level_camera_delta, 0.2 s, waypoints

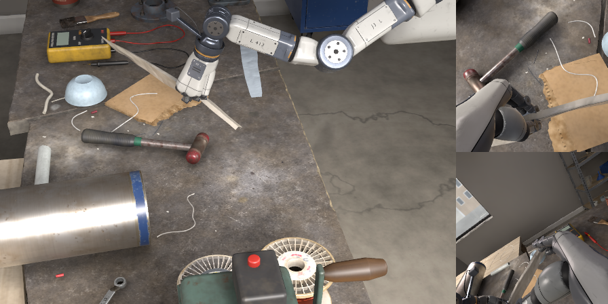R -8 703 1727, -31 31 -90, -95 -3 32, 96, tips 15 -12 123, 21 106 124, 4 106 125, -13 107 122, -28 104 102. L -95 930 1466, -3 80 59, 47 -51 72, 0, tips 14 -39 125, 24 -49 125, 7 -48 126, -10 -43 56, -22 -41 51. Camera 1000, 0 60 80, 100 0 0

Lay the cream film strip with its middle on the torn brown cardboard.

R500500500500500500500 L481510513495500493500t502485495i498506497m499506497r500500500l501501501
